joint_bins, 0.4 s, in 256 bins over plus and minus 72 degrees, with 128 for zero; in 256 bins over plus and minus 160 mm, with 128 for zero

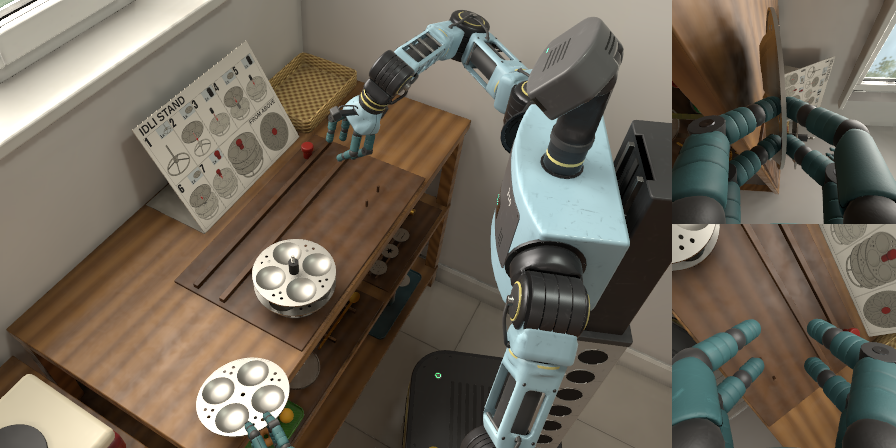R joints 90 66 -75 131 -103 91 -65, 449 -214 245, 43 -1 -90, 57 -78 28, 36, tips 19 -26 131, 19 26 131, -19 26 131, -19 -26 131. L joints 3 34 13 67 -58 73 -99, 516 356 64, 63 -77 -7, 4 -5 100, 0, tips 18 4 129, 19 -9 129, -19 -9 129, -19 4 129. Torso joints 685. Base. Camera 304 780 1127, 11 -65 -75, -99 -16 0

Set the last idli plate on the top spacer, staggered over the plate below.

128 128 128 128 128 128 128 81 128 128 128 128 128 128 128 128 128 128 128 128 117 127 126 162 124 111 147 0 128 128 128 128 128 128 128 128 128 128 128 128 128 128 128 128
